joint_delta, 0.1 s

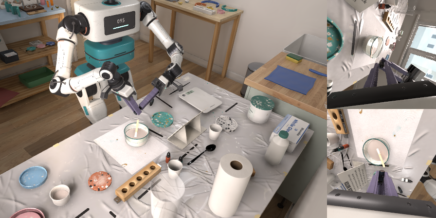R joints 36 34 -19 104 -117 98 124, 511 -191 125, 23 42 -88, -97 5 -23, 19. L joints 51 14 -59 78 -86 48 -115, 510 -157 138, 6 -91 -42, 47 -35 81, 23. Torso joints 336. Base. Camera 1276 -854 903, -54 60 -60, 70 71 8

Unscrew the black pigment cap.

R500500500500500500500495 L496497507497499506241500 B500500500
